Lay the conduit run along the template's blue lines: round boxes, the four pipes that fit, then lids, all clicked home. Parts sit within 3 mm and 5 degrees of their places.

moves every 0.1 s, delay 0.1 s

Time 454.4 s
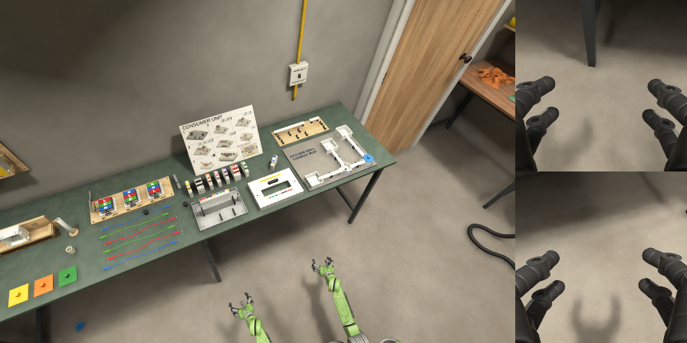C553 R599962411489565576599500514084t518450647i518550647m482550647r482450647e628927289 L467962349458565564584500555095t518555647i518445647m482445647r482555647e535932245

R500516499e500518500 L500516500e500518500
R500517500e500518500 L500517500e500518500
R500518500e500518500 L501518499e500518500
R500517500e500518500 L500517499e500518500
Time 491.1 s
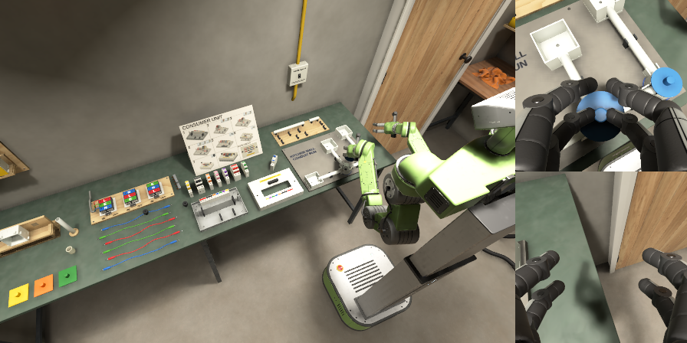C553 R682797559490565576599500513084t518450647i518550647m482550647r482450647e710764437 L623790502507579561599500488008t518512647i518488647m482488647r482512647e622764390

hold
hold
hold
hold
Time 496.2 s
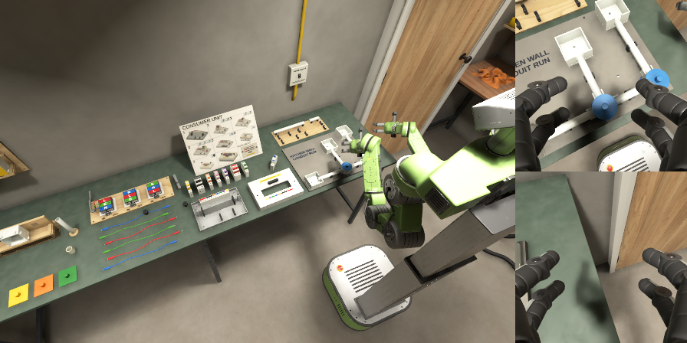C553 R682797559490565576599500513084t518450647i518550647m482550647r482450647e709764438 L619772494504579561600500494070t518543647i518457647m482457647r482542646e622759388

hold
L500500498
hold
hold
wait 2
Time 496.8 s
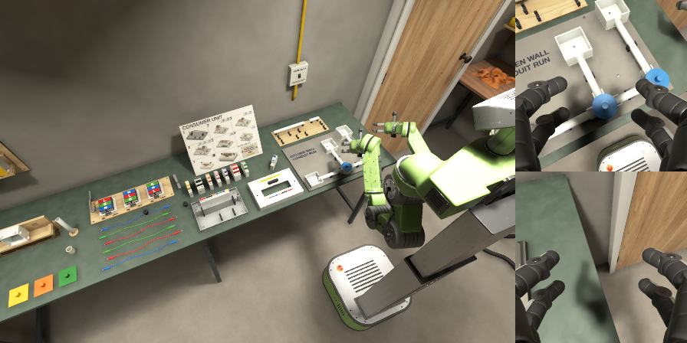C553 R682797559490565576599500513084t518450647i518550647m482550647r482450647e709764438 L619773494504579561600500494070t518543647i518457647m482457647r482542646e622759388

hold
hold
hold
hold
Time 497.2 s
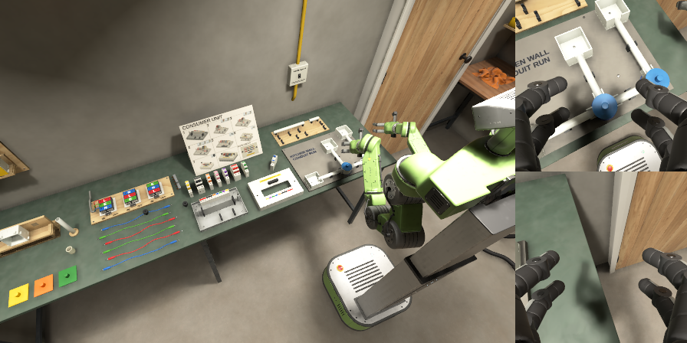C553 R682797559490565576599500513084t518450647i518550647m482550647r482450647e709764438 L619773494504579561600500494070t518543647i518457647m482457647r482542646e622759388

hold
hold
hold
hold
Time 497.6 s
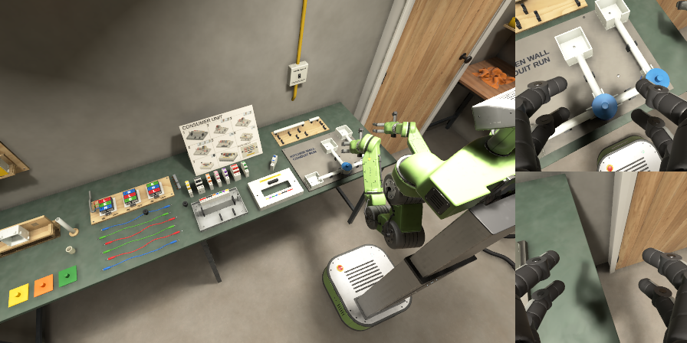C553 R682797559490565576599500513084t518450647i518550647m482550647r482450647e709764438 L619773494504579561600500494070t518543647i518457647m482457647r482542646e622759388

done
